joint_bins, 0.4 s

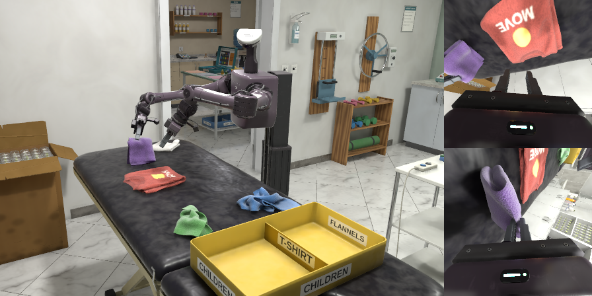R joints 68 41 -68 71 -52 25 117, 641 -86 966, 22 81 -54, -17 58 80, 8. L joints 99 61 -93 120 -68 -18 134, 537 194 1020, 55 -13 -82, 22 98 0, 34. Torso joints 721. Base. Camera 724 1973 1576, -24 -92 -31, -97 25 2

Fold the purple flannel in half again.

135 127 115 86 118 158 97 11 128 128 128 128 128 128 128 80 128 128 128 128
